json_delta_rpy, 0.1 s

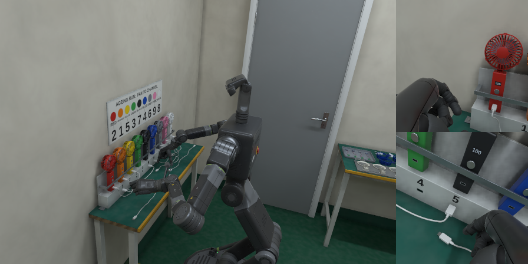R 522 -222 58, -8 27 -96, 100 4 -7, 63, tips 15 -8 124, 15 98 126, 7 43 74, -10 41 66, -22 39 59. L 442 250 161, 67 -33 -67, -67 -66 -34, 12, tips 18 -28 107, 17 -66 108, 6 -44 74, -10 -40 66, -22 -39 60. Base. Camera -256 1358 1023, 30 -87 -38, -93 -36 7

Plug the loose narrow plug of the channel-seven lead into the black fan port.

{"right": {"position": {"x": 2.3, "y": -0.2, "z": -2.0}, "rotation": {"roll": 0.0, "pitch": 0.0, "yaw": -1.0}, "grip": 0.54, "thumb": {"thumb_x": 0.0, "thumb_y": 6.1, "thumb_z": 0.0}, "index": {"index_x": 0.0, "index_y": -6.0, "index_z": 0.0}}}
